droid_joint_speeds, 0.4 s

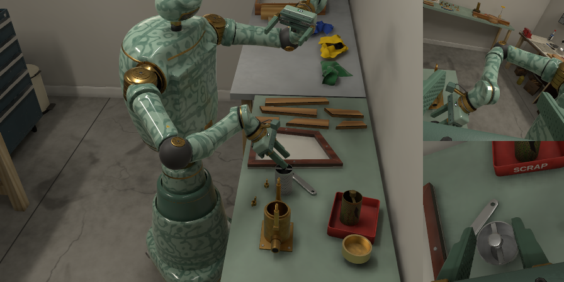R joints 81 42 -94 123 57 -83 -79, 501 -112 143, 65 18 -73, 25 -97 -2, 44. L joints 77 32 -31 101 -84 88 -44, 424 56 499, -13 -96 -23, -99 10 14, 110. Torso joints 373. Base. Camera 915 -1249 1104, -42 69 -59, 88 48 -7

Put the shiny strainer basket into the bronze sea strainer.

[-0.09, -0.03, -0.04, -0.05, -0.15, 0.06, 0.00, 0.60, 0.00, 0.00, 0.00, 0.00, 0.00, 0.00, 0.00, 0.00, 0.000, 0.000, 0.000, 0.000]
